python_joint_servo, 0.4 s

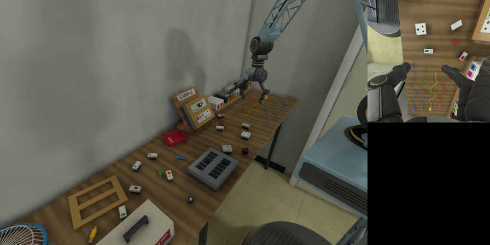R joints 13 26 -8 119 6 36 -38, 588 -185 1014, 0 1 -100, 97 22 0, 77, tips 0 -57 176, 30 125 157, 0 42 178, -30 125 157. Torso joints 573. Camera 87 687 1431, 67 -52 -53, -62 -79 -2
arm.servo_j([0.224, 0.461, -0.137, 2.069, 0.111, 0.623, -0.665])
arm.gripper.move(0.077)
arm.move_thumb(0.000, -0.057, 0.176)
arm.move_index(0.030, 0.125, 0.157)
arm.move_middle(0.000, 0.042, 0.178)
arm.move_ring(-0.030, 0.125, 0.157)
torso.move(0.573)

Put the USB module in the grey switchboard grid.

arm.servo_j([0.251, 0.567, -0.110, 2.084, 0.131, 0.498, -0.692])
arm.gripper.move(0.061)
arm.move_thumb(0.000, -0.047, 0.176)
arm.move_middle(0.000, 0.039, 0.178)
